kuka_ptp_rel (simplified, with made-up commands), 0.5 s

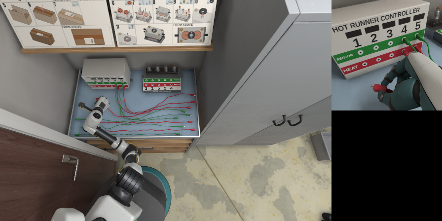R joints 21 16 101 -27 -83 102, 544 -436 982, 67 -9 -74, -8 -100 4, 0, tips 15 36 124, 18 58 125, 6 44 67, -10 40 59, -21 40 54. Torso joints 354. Base. Camera -114 -293 2094, 20 -28 -94, -83 -56 -1

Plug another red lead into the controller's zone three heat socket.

PTP_REL {A1 11.02, A2 -1.34, A3 -24.37, A4 -15.93, A5 -10.56, A6 23.26}
SET_thumb({thumb_x 0.0, thumb_y -5.4, thumb_z 3.8})
SET_index({index_x -1.2, index_y 5.0, index_z 4.0})
SET_middle({middle_x 0.1, middle_y 1.1, middle_z -2.7})
SET_ring({ring_x 0.1, ring_y 0.9, ring_z -1.7})
SET_little({little_x -0.7, little_y 1.9, little_z -2.2})
